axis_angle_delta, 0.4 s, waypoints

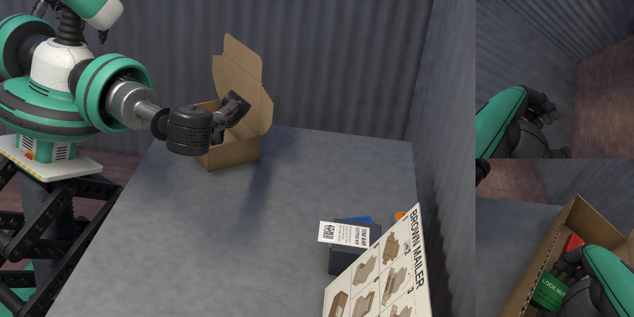R 356 -282 802, 1 0 -100, 34 94 0, 47, tips 16 13 125, 21 75 126, 5 75 125, -12 74 122, -28 71 109. L 432 358 933, 20 9 -97, -85 50 -13, 40, tips 15 -19 125, 21 -75 125, 4 -74 125, -12 -75 121, -28 -77 109. Base. Camera -767 -1324 1727, 65 55 -53, 66 -75 4

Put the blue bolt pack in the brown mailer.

right position: 0.0 0.0 0.0; gripper: 5.4; thumb: -0.1 -0.1 0.0; index: 0.0 0.7 -0.1; middle: 0.0 0.6 0.0; ring: -0.1 0.7 0.0; little: 0.0 1.3 0.0
left position: 0.0 0.0 0.0; gripper: 4.0; thumb: 0.0 0.0 0.0; middle: 0.0 0.0 0.0; little: 0.0 0.0 0.0
base: 0.0 0.0 0.0
